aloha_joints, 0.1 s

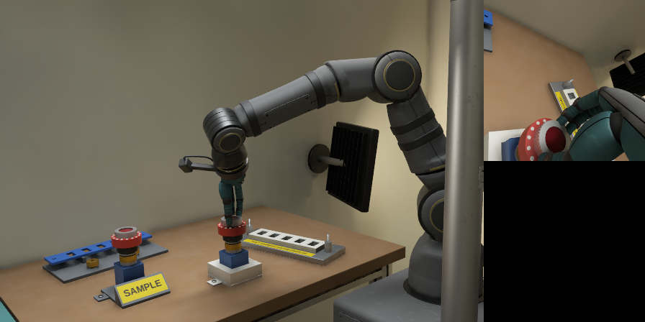R joints -35 16 24 96 -42 83 116, 370 266 128, 0 1 -100, 68 -73 -1, 33, tips 14 15 105, 18 62 105, 4 61 105. Torso joints 473. Base. Camera -455 858 428, 78 -59 -18, -61 -79 -4
[-0.614, 0.284, 0.413, 1.675, -0.731, 1.448, 2.032, 0.41, 0.014, 0.015, 0.105, 0.018, 0.062, 0.105, 0.004, 0.061, 0.105, 0.473, 0.000, 0.000, 0.000]

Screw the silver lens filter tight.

[-0.675, 0.451, 0.356, 1.448, -0.635, 1.716, 2.325, 0.24, 0.014, 0.021, 0.104, 0.018, 0.058, 0.104, 0.004, 0.059, 0.104, 0.473, 0.000, 0.000, 0.000]
